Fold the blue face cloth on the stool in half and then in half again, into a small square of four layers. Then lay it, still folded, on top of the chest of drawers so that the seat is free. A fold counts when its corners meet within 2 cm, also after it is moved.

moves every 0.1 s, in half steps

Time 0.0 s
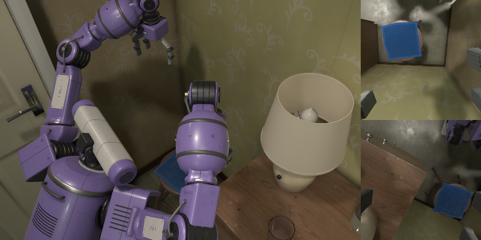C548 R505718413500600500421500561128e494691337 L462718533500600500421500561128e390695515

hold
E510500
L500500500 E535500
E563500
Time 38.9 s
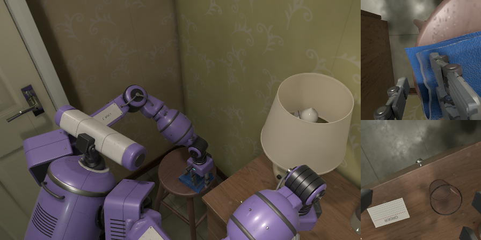C548 R554737357495600500497500600128e490707318 L502863481506600495427508568038e435752511

L522464479494500492500
L507450493498500497521e490464507
L486446508501500502500e484454512
L467452519504500505536e481456514
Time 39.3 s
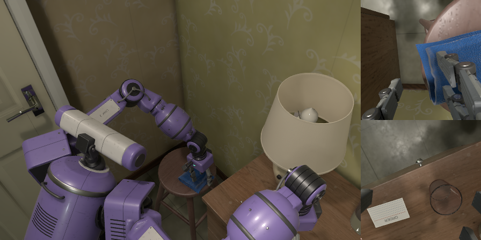C548 R554737357495600500497500600128e490707318 L502853481508600494427510568067e433745513

L453462527507500510500e476458515
L448470530508500511515e477460512
L456478524509500509500e480470510
L470484517505500506500e486482508
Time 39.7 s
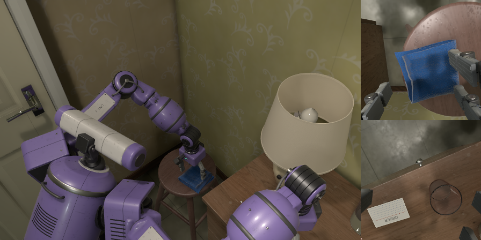C548 R554737357495600500497500600128e490707318 L492846486502600500427501568090e428737516

L486494508
L498498504501500502500
hold
L500500500
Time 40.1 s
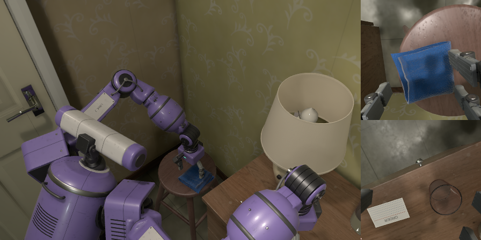C548 R554737357495600500497500600128e490708318 L491846487501600500427500568090e427736516

L503506498500500500466
L511520492
L523536484
L534550478
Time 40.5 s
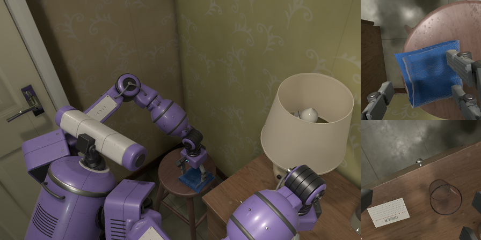C548 R554737357495600500497500600128e490708318 L494851485500600500427500568077e431740514

L538558477
L532556479e536544471
L523550484e528536474
L515538489
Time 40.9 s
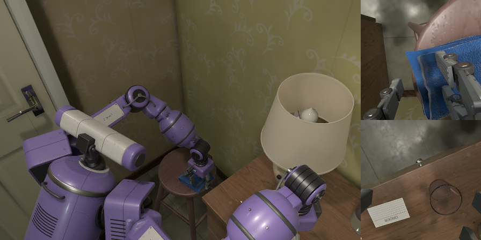C548 R554737357495600500497500600128e490707318 L500863481500600500427500568056e438750508

L510526490
L511512487
L514502482
L516498481
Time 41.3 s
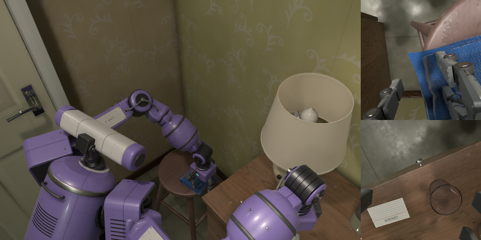C548 R554737357495600500497500600128e490707318 L503865477500600500427500568056e441753506

L515500484
L512502486
L507500490
hold
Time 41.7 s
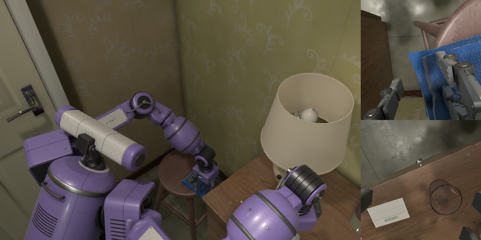C548 R554737357495600500497500600128e490707318 L506865475500600500427500568056e443754504

hold
hold
L491502511
L481502521
L476502528e483488517
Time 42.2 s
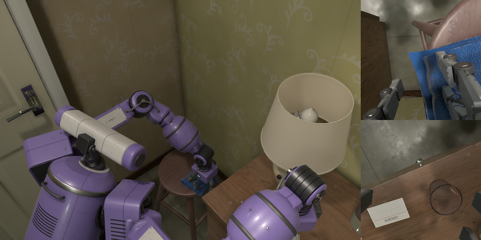C548 R554737357495600500497500600128e490707318 L504866477501600500427500568056e441754505

L476502528
L478500528
L476500525498500501496
L483488517
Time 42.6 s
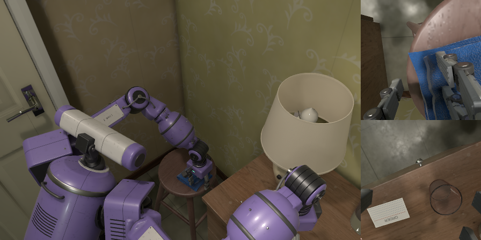C548 R554737357495600500497500600128e490707318 L498866483501600500427500568056e437752510

L493480507500500500478
L497480502
L494488502
hold
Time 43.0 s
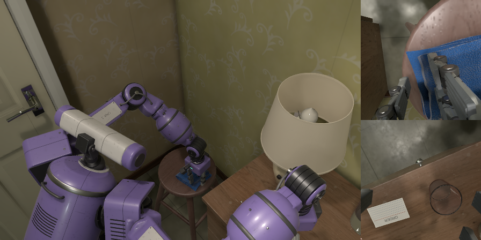C548 R554737357495600500497500600128e490707318 L497862484501600500427501568034e435749512

hold
L500500500
hold
L500502500
L500514500
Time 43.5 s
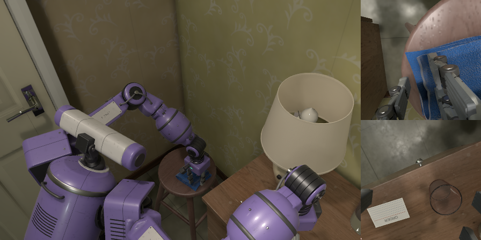C548 R554737357495600500497500600128e490707318 L497862484501600500427501568034e435749512

L500524500499500498500
L500518500
L501506502499500498500
hold
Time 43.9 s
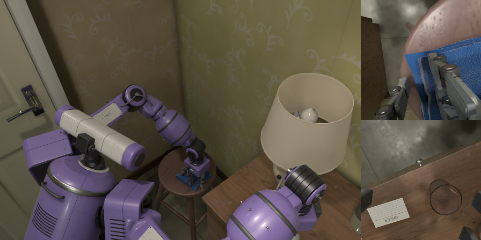C548 R554737357495600500497500600128e490707318 L496865484501600499427502568034e435752512

L500500500500500500491
hold
hold
hold
hold
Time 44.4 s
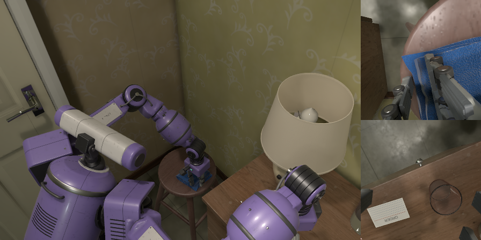C548 R554737357495600500497500600128e490707318 L497865484501600499427502568025e435752512

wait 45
L498500501500500500490
L496500505500500500490
L495502506500500500490e497492502
L492502506
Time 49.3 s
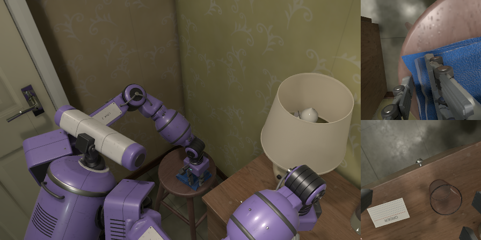C548 R554737357495600500497500600128e490707318 L496866485501600499427502568024e434751512

L492502506500500500500
L493500507500500500490
L495502506500500500492
L495502506500500500495
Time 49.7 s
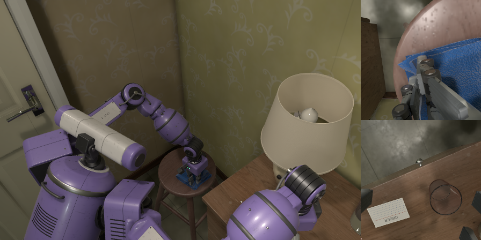C548 R554737357495600500497500600128e490707318 L494866487502600499427502568003e433751513

L494502505
hold
L500498500
L502488499501500502500
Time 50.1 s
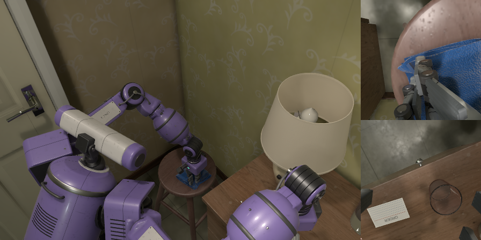C548 R554737357495600500497500600128e490707318 L493865487501600499427502568000e433751514

L504480495502500503500
L508482487
L510492480
L512502479
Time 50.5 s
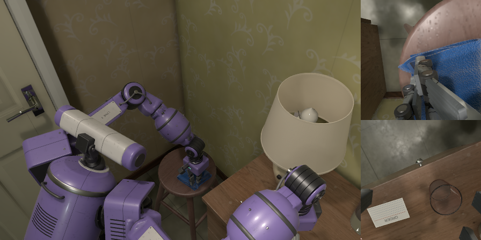C548 R554737357495600500497500600128e490707318 L495862484500600500427500568000e434749512

L511508485
L506512491
L502510496
L502506499
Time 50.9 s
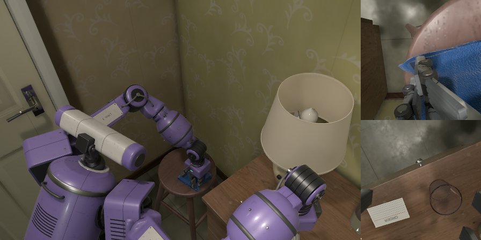C548 R554737357495600500497500600128e490707318 L497865482500600500427500568000e436751510

hold
hold
hold
L498492504
L494486509
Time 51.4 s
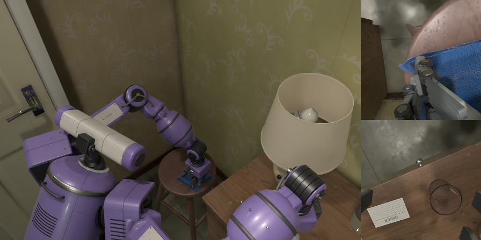C548 R554737357495600500497500600128e490707318 L496864483500600500427500568000e436751511

L489488515e490484510
L485494521e488486511
L486502522
L489508515
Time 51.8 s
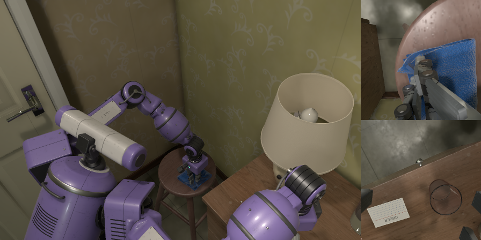C548 R554737357495600500497500600128e490707318 L494863487500600500427500568000e433748513

L491510509
L496510505500500500518
hold
L502502499500500500536
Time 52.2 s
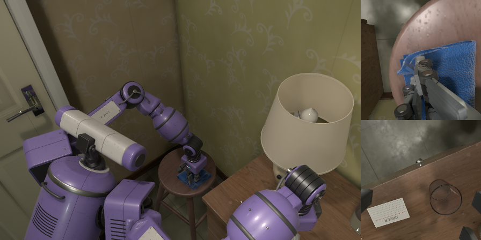C548 R554737357495600500497500600128e490707318 L493864488500600500427500568000e433749514

L505500494
L510498490
L512498489
L513498488
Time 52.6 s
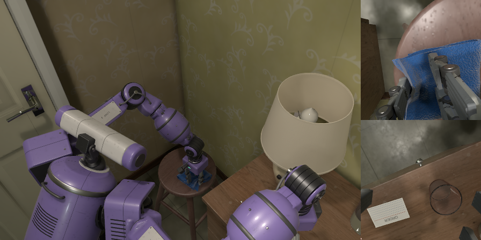C548 R554737357495600500497500600128e490707318 L495864486500600500427500568036e434750513

L510500490
L505500496
L502500499
hold
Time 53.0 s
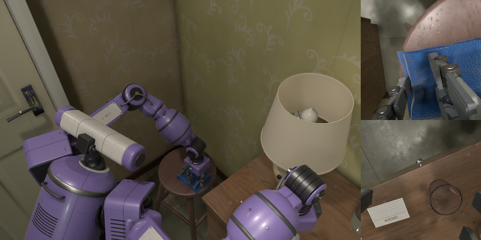C548 R554737357495600500497500600128e490707318 L496864485500600500427500568036e435750512

hold
hold
L500492497505500504500
L504484492509502509497
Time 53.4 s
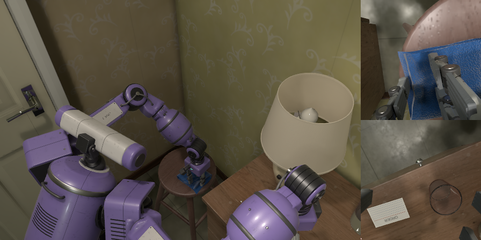C548 R554737357495600500497500600128e490707318 L496863484498600502427497568036e436750511

L512490482515504517500
L515502477521504522500
L516508474525506524500e567514419
L515508477524506522500e559520421
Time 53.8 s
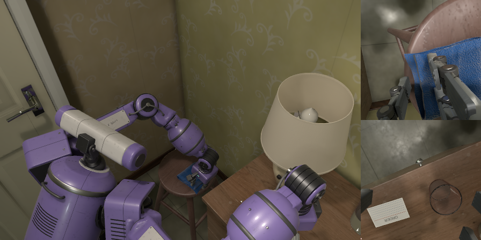C548 R554737358495600500497500600128e490707318 L499863479483597518432475569033e448751498

L508514484516504515500e538524443
L499526496509500509500e518522467
L500526503505500504500e507520483
L500520500
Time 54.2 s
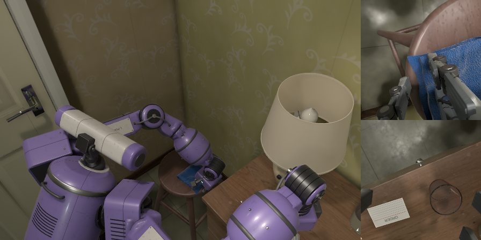C548 R554737357495600500497500600128e490707318 L500868478476594524434466567033e453756489

hold
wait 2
L498502501500500500493
hold
hold
